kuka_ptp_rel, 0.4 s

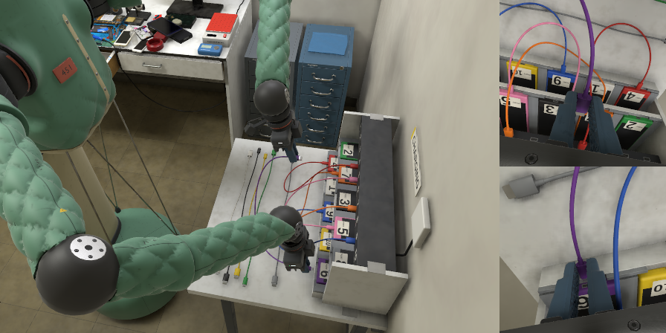R joints 93 40 -125 96 -112 48 -113, 844 -243 53, 31 1 -95, -3 100 0, 11. L joints 96 27 -107 108 -109 73 -93, 762 -8 237, 31 1 -95, -3 100 0, 15. Torso joints 802. Base. Camera 842 -772 1080, -17 63 -76, 97 23 -3

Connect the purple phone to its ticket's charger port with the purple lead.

R: PTP_REL {A1 -0.21, A2 -0.48, A3 0.31, A4 -1.65, A5 1.19, A6 -0.27, A7 -1.55}
R: GRIP(0.0)
L: GRIP(0.0)
